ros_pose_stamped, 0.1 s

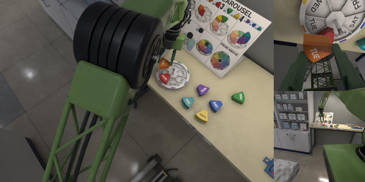R 935 105 900, -38 -11 -92, 27 -96 0, 47. Base. Camera 469 -68 1596, 36 26 -90, 53 -84 -3
pose: {position: {x: 0.9354, y: 0.1045, z: 0.9000}, orientation: {x: 0.970, y: 0.132, z: -0.201, w: 0.027}}
gripper: {position: 0.0466}
base: {forward: 0.0000, left: 0.0000, turn_left: 0.000}

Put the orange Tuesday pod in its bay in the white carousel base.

pose: {position: {x: 0.9363, y: 0.1048, z: 0.8951}, orientation: {x: 0.971, y: 0.133, z: -0.198, w: 0.022}}
gripper: {position: 0.0407}
base: {forward: 0.0002, left: -0.0001, turn_left: 0.000}
